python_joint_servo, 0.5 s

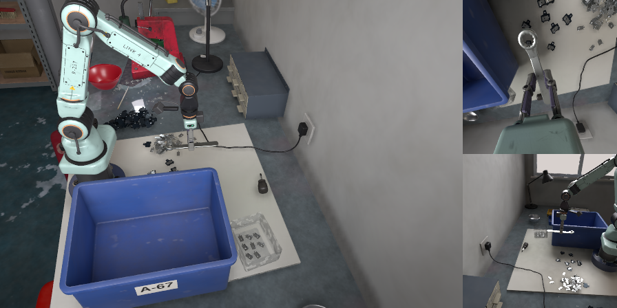R joints -6 11 1 125 0 44 -3, 292 36 196, 1 1 -100, -17 98 1, 16. Camera 354 -654 858, 6 70 -71, 100 -2 7
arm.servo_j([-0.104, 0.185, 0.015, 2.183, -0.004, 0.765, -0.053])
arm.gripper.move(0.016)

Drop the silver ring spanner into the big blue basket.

arm.servo_j([0.136, 0.052, -0.215, 2.194, -0.024, 0.893, -0.506])
arm.gripper.move(0.000)
